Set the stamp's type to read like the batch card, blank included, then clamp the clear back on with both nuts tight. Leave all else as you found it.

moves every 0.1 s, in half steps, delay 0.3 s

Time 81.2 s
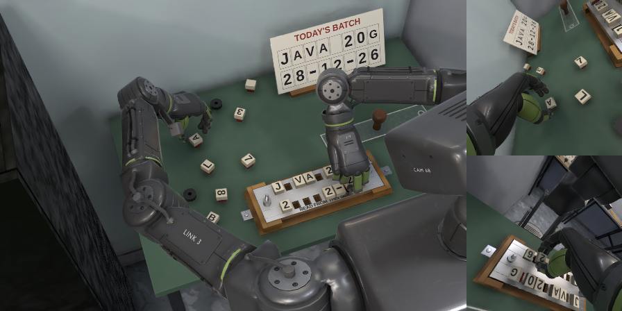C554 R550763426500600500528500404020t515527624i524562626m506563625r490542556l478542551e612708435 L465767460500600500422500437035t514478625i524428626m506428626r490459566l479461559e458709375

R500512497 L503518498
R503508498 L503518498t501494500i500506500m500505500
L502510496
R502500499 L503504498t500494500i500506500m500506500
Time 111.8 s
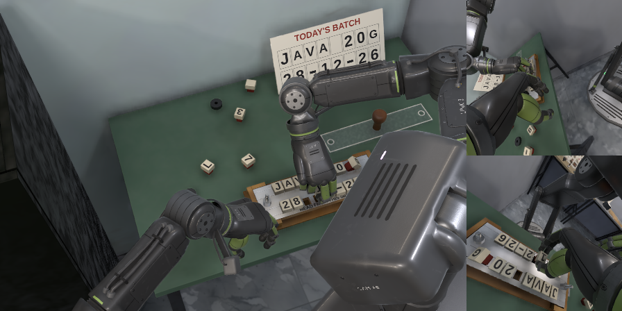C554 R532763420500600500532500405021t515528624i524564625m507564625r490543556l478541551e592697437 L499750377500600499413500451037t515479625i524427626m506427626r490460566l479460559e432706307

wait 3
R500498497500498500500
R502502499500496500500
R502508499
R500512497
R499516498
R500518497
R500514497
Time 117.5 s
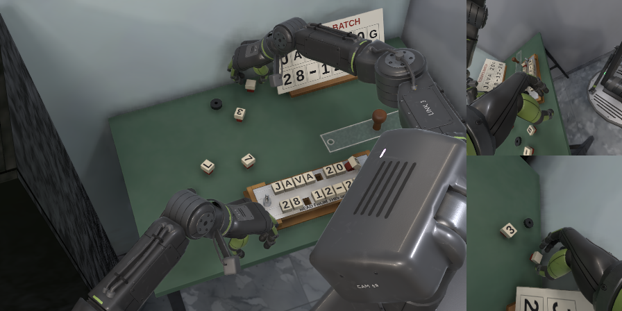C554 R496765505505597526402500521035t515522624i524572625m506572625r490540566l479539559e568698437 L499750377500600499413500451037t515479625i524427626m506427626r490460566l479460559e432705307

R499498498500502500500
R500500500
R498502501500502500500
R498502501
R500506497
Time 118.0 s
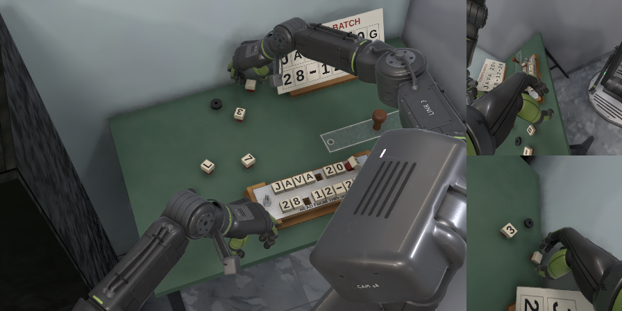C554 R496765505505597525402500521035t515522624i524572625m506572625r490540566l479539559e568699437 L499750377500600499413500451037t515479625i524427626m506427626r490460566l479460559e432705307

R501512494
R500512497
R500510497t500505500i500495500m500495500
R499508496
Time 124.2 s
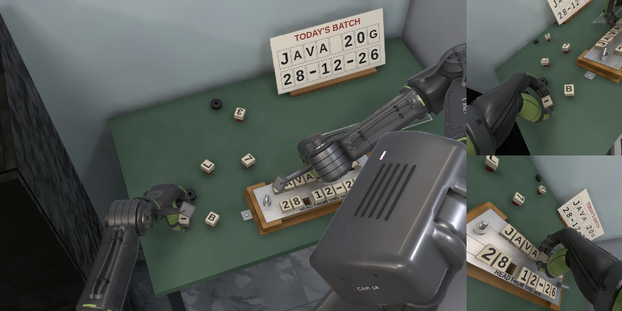C554 R532768434522597507466501594020t515529624i524564625m506564626r490543556l478542551e597695436 L461773407526597499495500400025t515473625i524433626m506433626r490460566l479460559e437716309

Lt501493498i499502499m500502498r500500499
Lt501488496i499504498m500504497r500500497l500500497
Lt501487496i499505498m500505498
Rt500507498i499496499m500496498 Lt501488497i499506498m500506498r500500497
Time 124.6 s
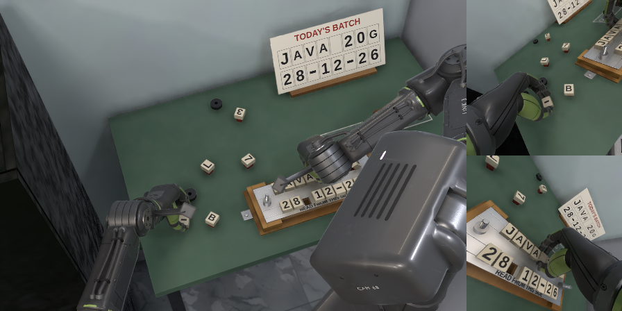C554 R532768434522597507466501594020t515529624i524564625m506564626r490543556l478542551e597695436 L461773407526597499495500400022t515473625i524436626m506435626r490460566l479460559e437716309

Rt500502500i500499500m500499500 Lr500500497l501499498
Rt500499500i500501500m500501500 Ll501499498
Rt500497500i500503500m500503500 Lr500500497l501499498
Rt500495500i500505500m500505500
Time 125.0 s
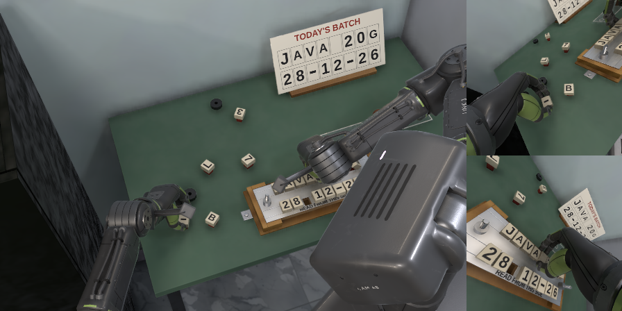C554 R532768434522597507466501594020t515529624i524564626m506564626r490543556l478542551e597695436 L461773407526597499495500400020t515471624i524435625m507435625r490460563l478460556e437716309

R500498497t500496500 Lr500499497l500500498
Rt500498500i500503500m500503500r500499502l500500502
Rr500498506l500499503 Lr500499497l500500498
Rr500499505l501497504
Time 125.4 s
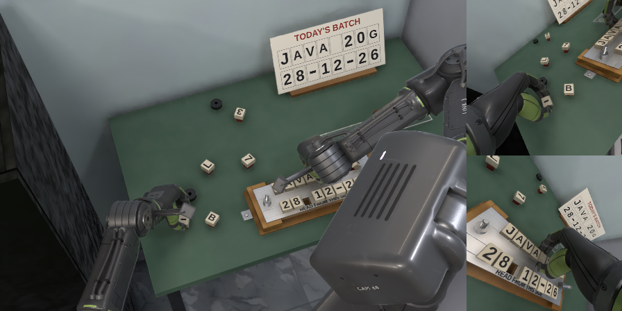C554 R532768433522597507466501594029t515525624i524568626m506569626r490543556l478542551e597695436 L461773407526597499495500400020t515471624i524436625m507435625r490460560l479459554e437716309

Rl501498505
Rr500500502l500500503 Lr500499499l500499499
Rr500500502l500500503
hold
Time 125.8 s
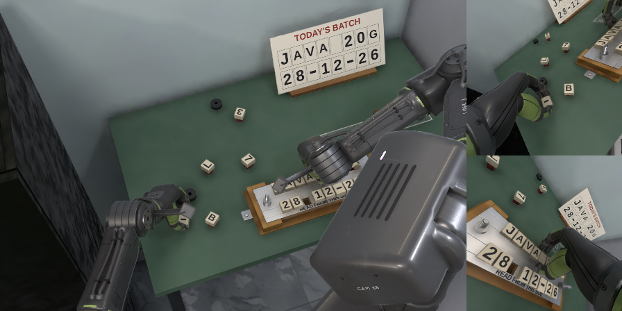C554 R532768433522597507466501594032t515524624i524570626m506571626r490541561l478540554e597695436 L461773407526597499495500400020t515471624i524436625m507435625r490459557l479459552e437716309

Rr500500502
Rl500500501
hold
Rr500499501e505512496
Re516528491
Rr500499501e519540486
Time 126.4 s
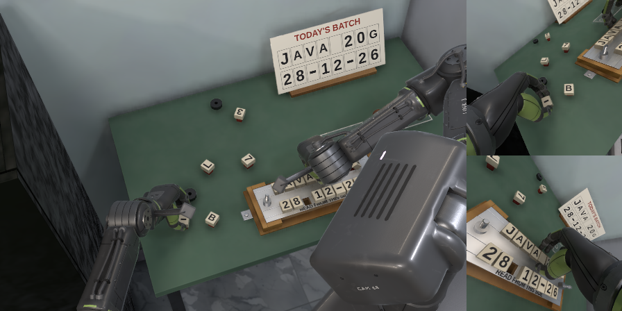C554 R532768433522597507466501594032t515524624i524570626m506571626r490541564l478539559e597695436 L461773407526597499495500400020t515471624i524436625m507435625r490458556l478458551e437716309

Re518542484
Re515540484
Re513538483
Re514540482
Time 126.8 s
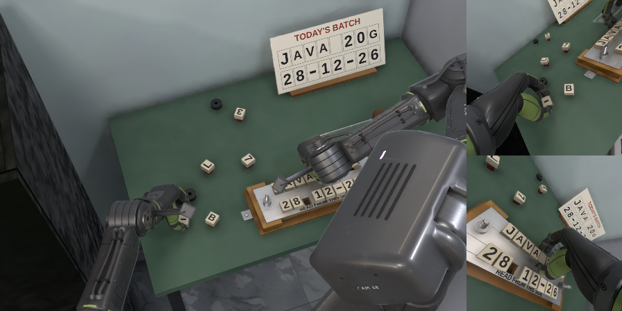C554 R532769433522597507466501594032t515524624i524570626m506571626r490540566l478539559e600703433 L461773407526597499495500400020t515471624i524436625m507435625r490458556l478458551e437716309

Re515542479
Re513542478
Re511544475
Re509548471
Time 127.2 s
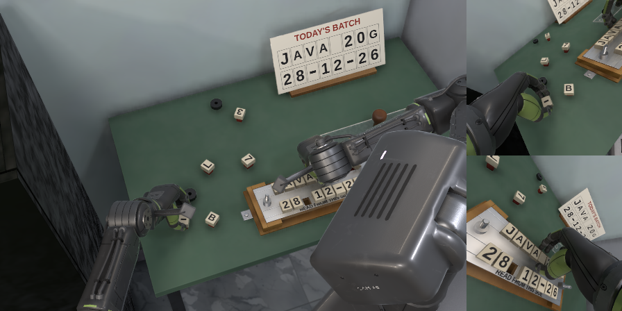C554 R532769433522597506466501594032t515524624i524570626m506571626r490540566l478539559e604712429 L461773407526597499495500400020t515471624i524436625m507435625r490458556l478458551e437716309

R500496497503500500500e506552468
Re506554464
Re503554460
Re498556457
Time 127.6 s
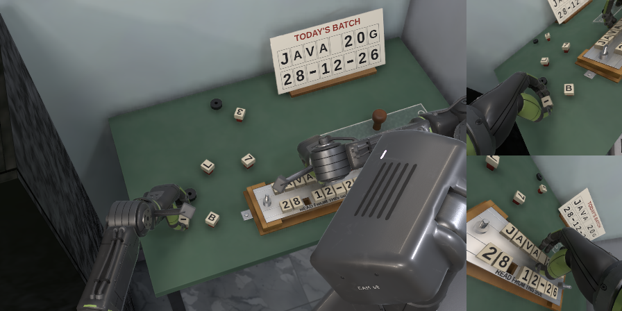C554 R532769433522597506466502594032t515524624i524570626m506571626r490540566l478539559e605719425 L461773407526597499495500400020t515471624i524436625m507435625r490458556l478458551e437716309

Re494558452
Re490560445
Re486560441
Re479558438
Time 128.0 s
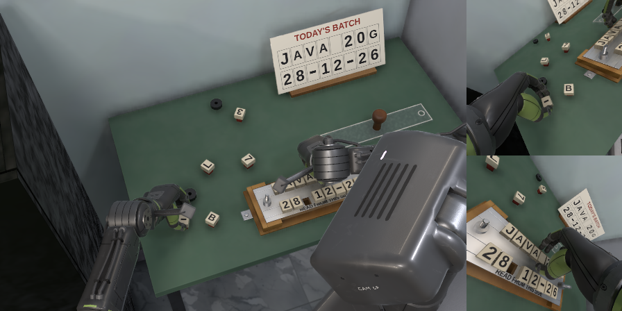C554 R532768433522597507466501594032t515524624i524570626m506571626r490540566l478539559e606734413 L461773407526597499495500400020t515471624i524436625m507435625r490458556l478458551e437716309

R499498496500500500500e474556435
Re469552431
Re463548430
R500498497502500499500e460544428
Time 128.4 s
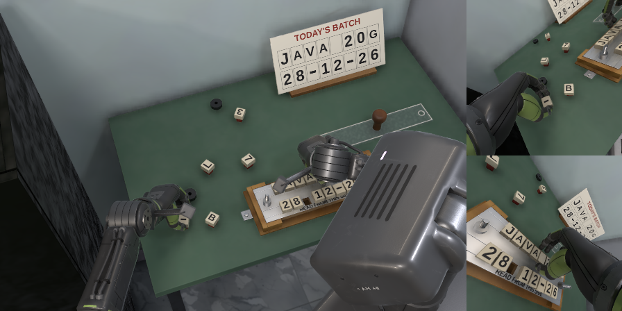C554 R532768434522597507466501594032t515524624i524570626m506571626r490540566l478539559e604744403 L461773407526597499495500400020t515471624i524436625m507435625r490458556l478458551e437716309

Re463532443 L500498497
hold
hold
hold
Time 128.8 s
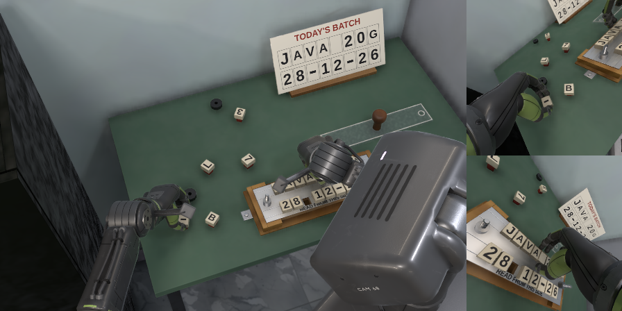C554 R532768433522597507466501594032t515524624i524570626m506571626r490540566l478539559e597755388 L461773407526597499495500400020t515471624i524436625m507435625r490458556l478458551e437716309

R503486500500500503500
R508470501498500507500
R521454505495500514500
R533448508493500520500t500498500i499502499m500501499
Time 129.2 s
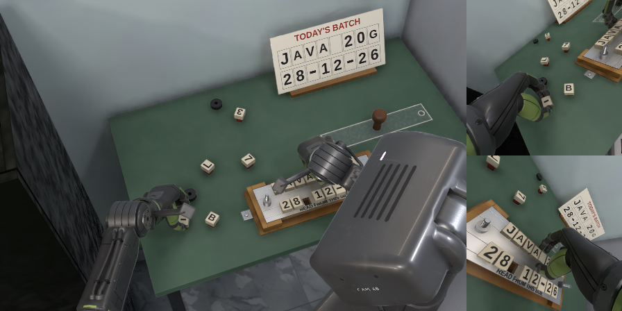C554 R532768433522597507466501594032t515524624i524570626m506571626r490540566l478539559e595756384 L461773406526597499495500400020t515471624i524436625m507435625r490458556l478458551e437716309

R543466511490502527500
R548486512488502534500i500501500
R551496512489500535500
R549498513490500534500
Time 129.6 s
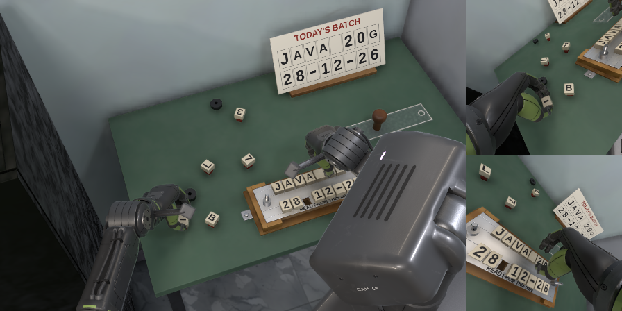C554 R537759435510599503466501594033t515523624i524571625m506571625r490540566l478539559e599756384 L461773406526597499495500400020t515471624i524436625m507435625r490458556l478458551e437716309

R549500513489502533500
R545502511488502531500
R536506508492500526500
R524512505496500518500
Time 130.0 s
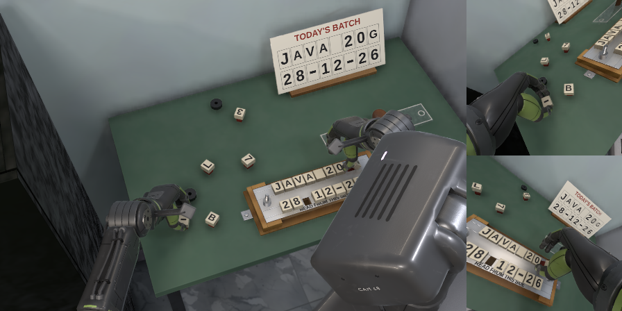C554 R546758438486599495466500594035t515522624i524572625m506571625r490540566l478539559e606755375 L461773406526597499495500400020t515471624i524436625m507435625r490458556l478458551e437716309

R514514502
R504514499500502503500
R500508497
R500502497500500500500
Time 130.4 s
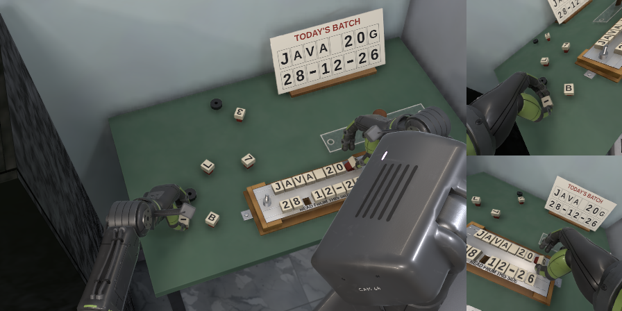C554 R554761440466594488467500594035t515522624i524572625m506572625r490540566l478539559e610755366 L461773407526597499495500400020t515471624i524436625m507435625r490458556l478458551e437716309

R500498497
hold
hold
R500498500500498500500
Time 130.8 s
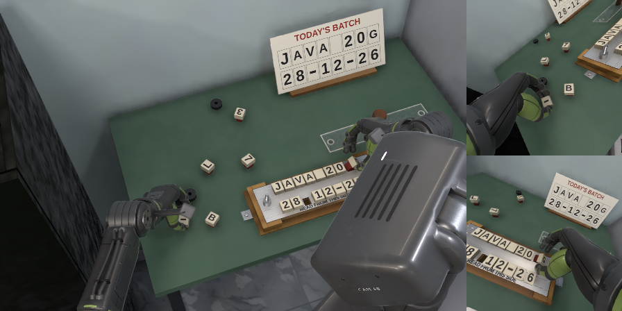C554 R554762440466593488467500595035t515522624i524572625m506572625r490540566l478539559e610755364 L461773406526597499495500400020t515471624i524436625m507435625r490458556l478458551e437716309

R502500503
R505502504500498503500
R504504502500498503500
R503508500
R502512499
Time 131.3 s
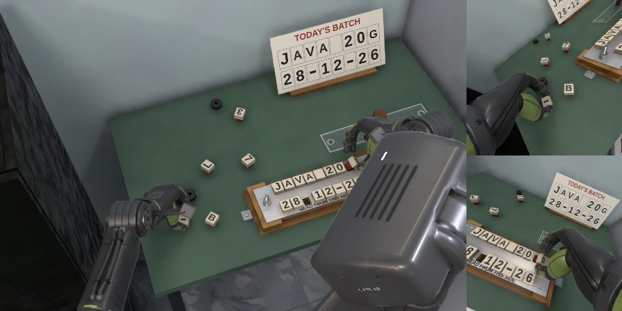C554 R554763441465593488466500594035t515522624i524572625m506572625r490540566l478539559e610755365 L461773407526597499495500400020t515471624i524436625m507435625r490458556l478458551e437716309

R500514497
R499514496t500505500i500495500m500496500
R500510497
R500504497i500495500m500496500
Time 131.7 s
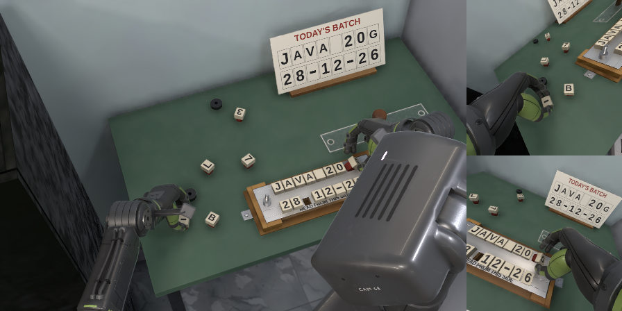C554 R555766441465593487466500594035t515522624i524572625m506572625r490540566l478539559e610755364 L461773407526597499495500400020t515471624i524436625m507435625r490458556l478458551e437716309

R500500497t500504500i500495500m500496500
Ri500495500m500496500
Rt500504500i500499500m500496500
Rt500501500i499498499m501500500
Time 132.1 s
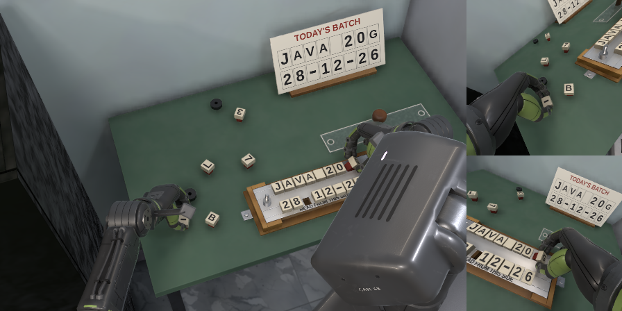C554 R555768441465593487466500594025t515526624i524566625m506567625r490540566l478539559e610755363 L461773406526597499495500400020t515471624i524436625m507435625r490458556l478458551e437716309

Rt501507498i499495498m500498499r500500499l501500499
Rt501512497i499492498m500495498r500500497l501500497
Rt501514496i499492498m500494498
Ri499492498m500494498r500500497l501500497
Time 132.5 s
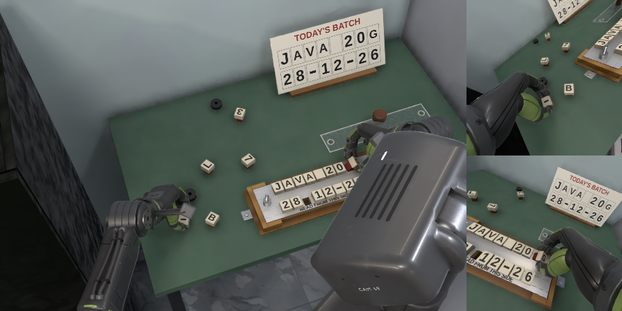C554 R555768441465593487466500594022t515528624i524565625m506565625r490540566l478539559e610755362 L461773407526597499495500400020t515471624i524436625m507435625r490458556l478458551e437716309

Rr500500497
Ri499491498m499494498l500500498
R500494497r500500497l500500498
R499490498
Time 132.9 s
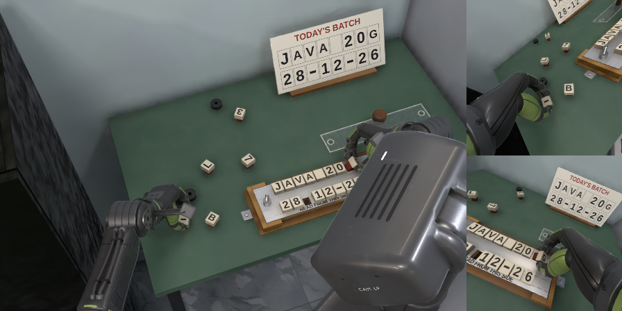C554 R555768441465593487466500594020t515529624i524564625m507565625r490540562l479539556e610755362 L461773407526597499495500400020t515471624i524436625m507435625r490458556l478458551e437716309

R499486498500498497500r500501497l500501498
R498484497503500490500
R496482495505500484500
R494484495508500474500t503514497i498492498r499501499l500501499
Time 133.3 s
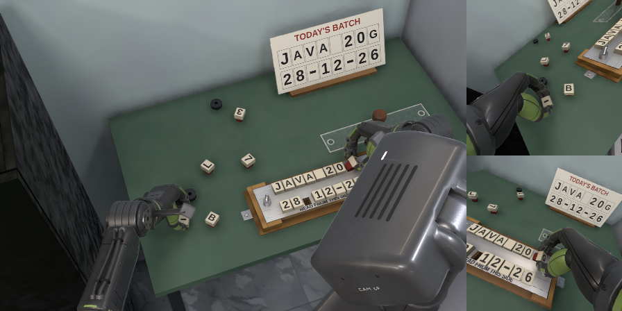C554 R555767441465593487466500594020t514529624i525564626m506565625r491540559l479539553e610755363 L461773407526597499495500400020t515471624i524436625m507435625r490458556l478458551e437716309

R491486494512502466500e494500532
R489490495513502463500e490500534
R488494494512500462500r500501499l500501499
R488496494512500462500
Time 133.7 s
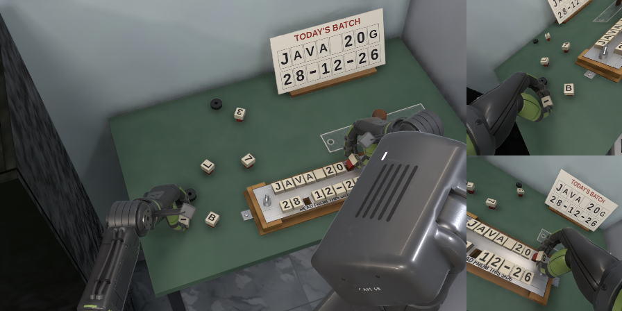C554 R554764441480598492466501594020t515529624i524564626m506564625r490541557l479541552e611755367 L461773406526597499495500400020t515471624i524436625m507435625r490458556l478458551e437716309

R488498494513502463500
R487498492514502462500
R487498492513500461500
R487500492510500463500
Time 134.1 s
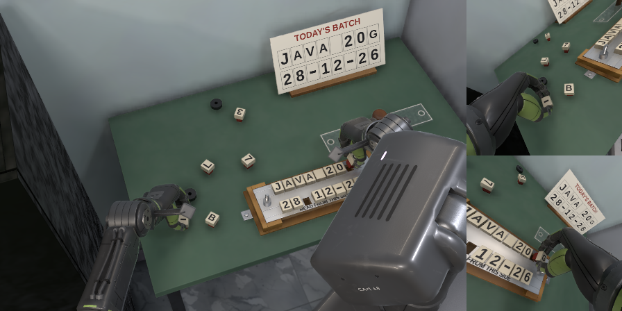C554 R553764441509600501467502594020t515529624i524564626m506564625r490542556l478542551e609754376 L461773407526597499495500400020t515471624i524436625m507435625r490458556l478458551e437716309

R488500494510502466500
R491498494508502474500t501513496r500501500
R495498496507500485500
R498500497502500493500
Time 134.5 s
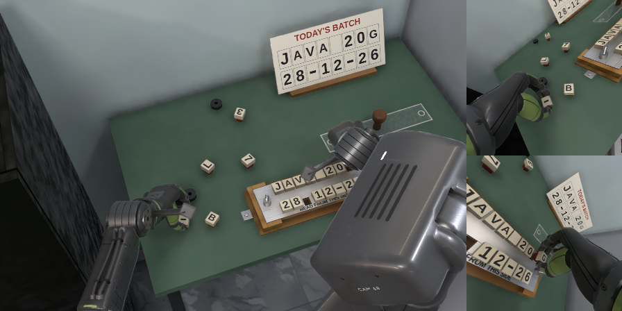C554 R551764440537592510468502595020t515529624i524564626m506564625r490542556l478542551e604753385 L461773407526597499495500400020t515471624i524436625m507435625r490458556l478458551e437716309

hold
hold
hold
R500496500500500503500
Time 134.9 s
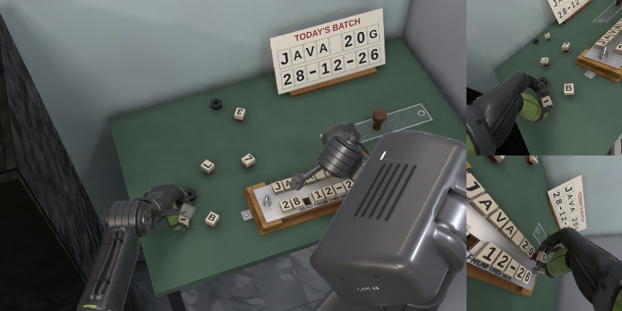C554 R550764439547587513469502595020t515529624i524564626m506564625r490543556l478542551e601753388 L461773406526597499495500400020t515471624i524436625m507435625r490458556l478458551e437716309

R500498500496502505500
R500502497
R500508497
R500512497
R500512497
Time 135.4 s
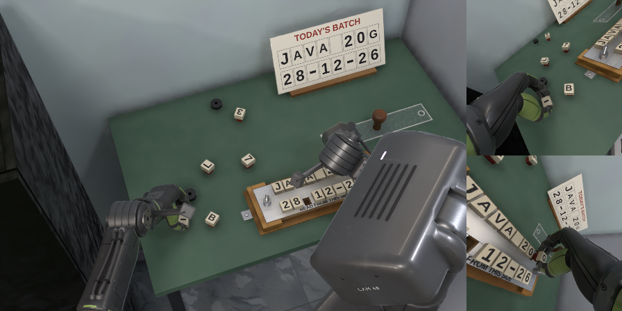C554 R550764440545589511470503595020t515529624i524564626m506564625r490543556l478542551e601753388 L461773406526597499495500400020t515471624i524436625m507435625r490458556l478458551e437716309

R500510497
R500510497
R500506497
hold
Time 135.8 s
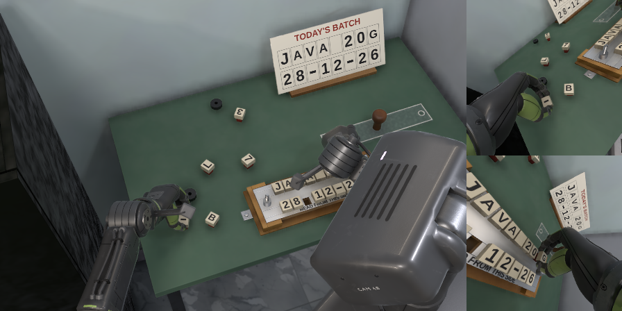C554 R550767440545589511470503595020t515529624i524564626m506564625r490543556l478542551e601754387 L461773406526597499495500400020t515471624i524436625m507435625r490458556l478458551e437716309

hold
R500500497 L503486498
R500504497 L512470499500498500500
R500504497 L527444503500496500500
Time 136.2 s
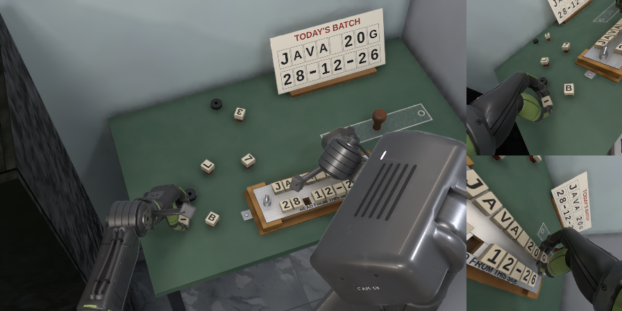C554 R550768440545589511470503595020t515529624i524564626m506565625r490543556l478542551e602754386 L461773407526597499495500400020t515471624i524436625m507435625r490458556l478458551e437716309

R500502497t501510497i499494498m500496498 L544424505500494500500
Rt500503499i500498499m500499499 L556424506500490500500
R500502497500500500500t500499500i500501500m500501500 L565436507500490500500
Rt500497500i500504500m500503500 L568462507500490500500e507486527
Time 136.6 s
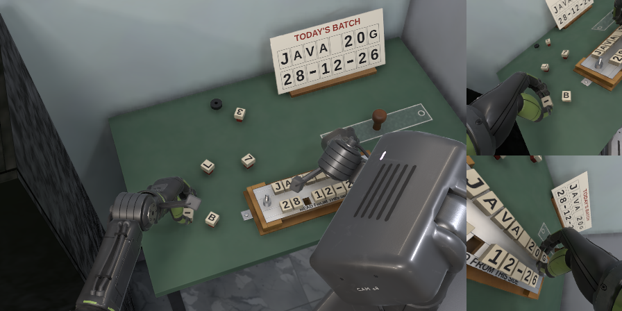C554 R550769440545589511470503595020t514529624i524564626m506564625r490543556l478542551e602754386 L465764407526597499498500400020t515471624i524436625m507435625r490458556l478458551e436713309

Rt500496500i500506500m500505500 L569486509500490500500e515494534
Rt501496500i501508500m500505500r500499502l500498504 L568498507500490500500
R502498499t501498500i501508500r500498506l500499503 L566498509500490500500
R503488500500498500500i501507501m500501501r500499504l501498506 L566500509500490500500
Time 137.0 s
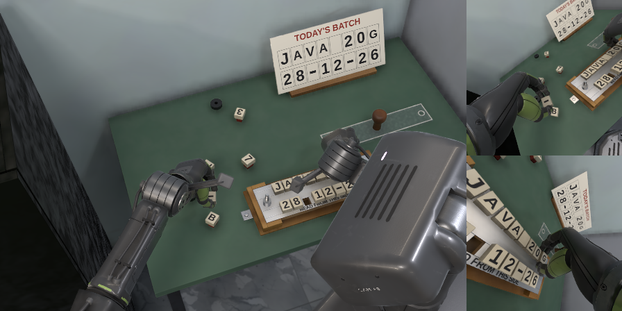C554 R550769440544589512470502595025t514526624i523565625m506567625r490543556l478542551e602754386 L479754409526597501506500400020t515471624i524436625m507435625r490458556l478458551e436709313

R506474505500494503500i501506501l500500503 L568500507500490500500
R516448518496480508500i500499500r500500502l500500503 L568500507500490500500
R526432533493464515500t500493500i500504500m500506500l500500502 L566498506500488500500
R539446546490450520500t500492500m500508500r500500502 L566498506500488500500
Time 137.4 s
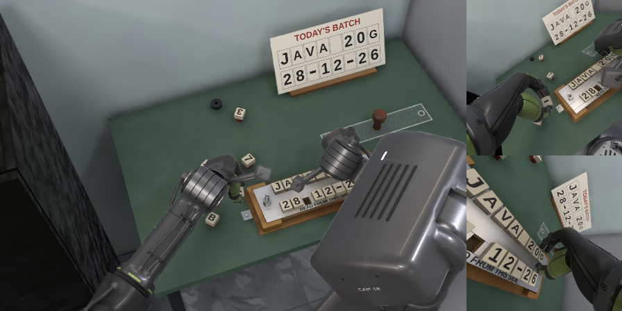C554 R550767440543589512468503595034t515523624i524574626m506571625r490541561l478540556e603753386 L495754412525597504514500401020t515471624i524436625m507435625r490458556l478458551e443711323

R547466557484438522500r500500502 L566498506500490500500
R549482563479432523500r500500502l501500501 L563498508500490500500e538500539
R547492564479434523500e551456512 L560498508500490500500e537490540
R549498566475434521500r500500502e529456536 L559502506500490500500e543496538
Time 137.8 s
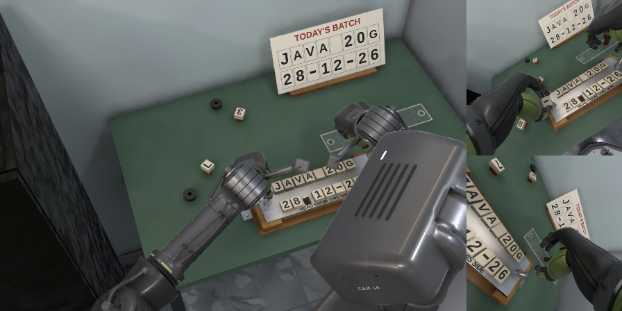C554 R558756451526595517436504577046t515516624i524577626m506578626r490541563l478540558e617745389 L510754414525597506523500403020t515471624i524436625m507435625r490458556l478458551e451714331

R546498566473434517500r500499501l500499501e513450562 L559508506500490500500
R536496553478446514500r500499501 L551524505500492500500
R526500535486462508500 L534538502501496502500
R513504518492478503500 L516542498
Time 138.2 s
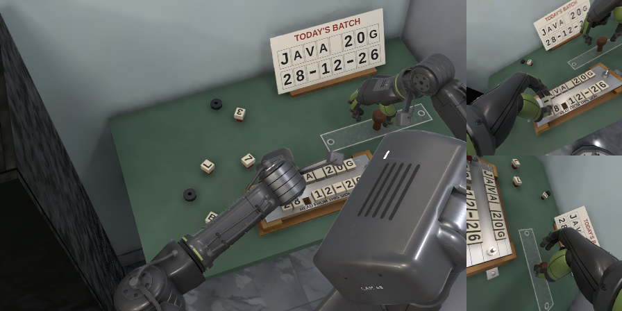C554 R566756464507599509409502542048t515515624i524578626m506578626r490541565l479540559e625737393 L522754416525597507530500404020t515471624i524436625m507435625r490458556l478458551e457713337

R504506502 L505536496502498499500
R500504497500498500500 L500522497
L500508497
R500498497
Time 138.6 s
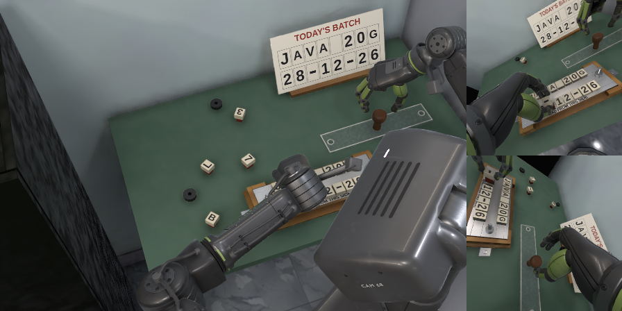C554 R571757471500600500402500518048t515515624i524578626m506578626r490540566l479539560e624729404 L528763417524597508533500406020t515471624i524436625m507435625r490458556l478458551e465719339

hold
hold
hold
R502500499 L499498498500504500500
R503502500500502500500 L499500498500506500500
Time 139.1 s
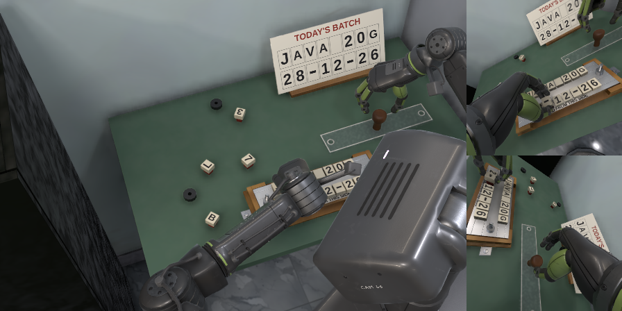C554 R571757471500600500402500517048t515515624i524578626m506578626r490540566l479539560e624730404 L528765417524597509533500406020t515471624i524436625m507435625r490458556l478458551e466720339

R504504502 L499504498
R506506501 L499510498
R503514498 L500512497
R500522497 L500514497
R500524497 L499512498
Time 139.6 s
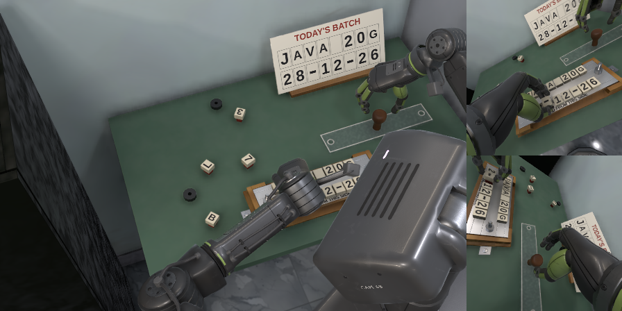C554 R572758472500600500402500518048t515515624i524578626m506578626r490540566l479539560e624730404 L528765417525597508531500405020t515471624i524436625m507435625r490458556l478458551e465720339

R500522497t500505500i500495500m500495500 L498508497
R500516497
R500508497t500505500i500494500m500495500 L500498497
R500502497t500504500i500494500m500494500
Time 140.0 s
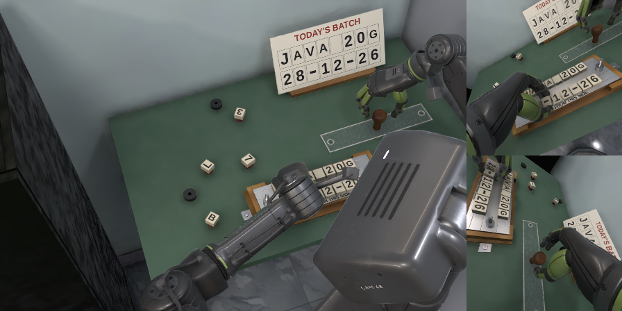C554 R572763472500600500402500518047t515515624i524577626m506578626r490540566l479539560e623732403 L528769417525597508531500405020t515471624i524436625m507436625r490458556l478458551e466722338

Rt500504500i500494500m500494500
Rt500504500i500494500m500494500
Rt500504500i500494500m500494500
Rt500499500i500494500m500500499
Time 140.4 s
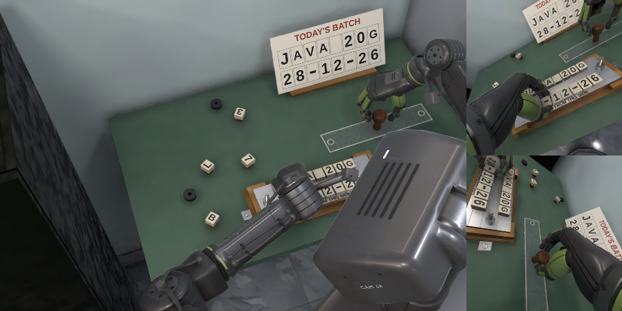C554 R572766472500600500402500518035t515521624i524571626m506572626r490540566l479539560e623732402 L528769417525597508531500405020t515471624i524436625m507436625r490458556l478458551e466722338

Rt500503499i499498499m500498499
R499496496t501509498i499498498m500497498r500500498l500501498 Lt500491498i500504499m499504499r500499500
R495486494t501511498i499498499m500496499r500500497l501500497 Lt500497500i500501500m500501500
R492470489t501509499l501500497 Lt500501500i500499500m500499500r500501500
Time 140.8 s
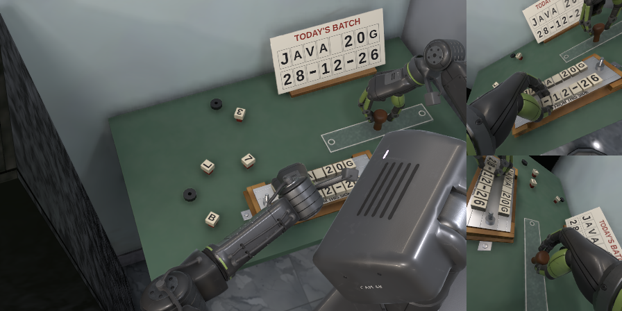C554 R572766472500600500402500518029t515522625i524565626m506567626r490540566l479539560e623732402 L528769417525597508531500405020t515471624i524436625m507436625r490458556l478458551e466722338

R479442475i499496499m500495498r500500497l501501497 Lt500503500i500497500m500497500r500501500
R467420462t500507499r500500497l501500497 L499496496t500504500i500495500m500495500
R458418449t500508498r500500497l500500498 L496484498e498486507
R453432446500502500500t500510498i500495499r500500497l500500498 L490470500501502502500r500500503l500501503
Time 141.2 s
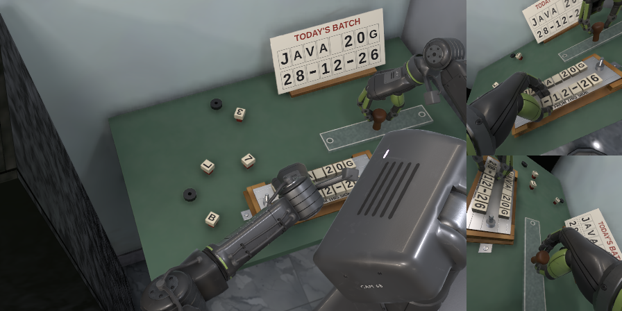C554 R571762470500600500402500518027t515524624i524566626m506567625r490540563l479539557e624731402 L528769418525597508531500405023t515473625i524434625m506434625r490458556l478458551e466722338

R450458442t500512498m500494499l500500498 L468454501498506504500r500501503
R450482442r500501497l500501498 L442446503498512507500t500505500i500496500m500496500r500501507l501502506
R450494442m500494498l500501498 L414460508497516510500t500506500i500495500m500495500l500501503
R450498442t501511497 L397480511498520511500l500500503e447460479
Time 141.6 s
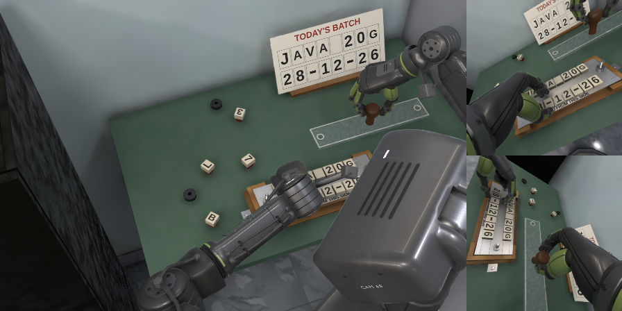C554 R561746460500600501402500519027t515524624i524565625m506567625r491540559l479540554e625730403 L527765418524597508529500404031t515476625i524430625m506430626r490458558l478459552e463718338

R449498441r499501499l500501499 L387490511499520513500r500500502l500500502e449462475
R452496441 L384494511498520514500r500500502e457466475
R452496441 L387496511498522514500e465468479
R452498441r500502499 L388496510499522513500l500500501
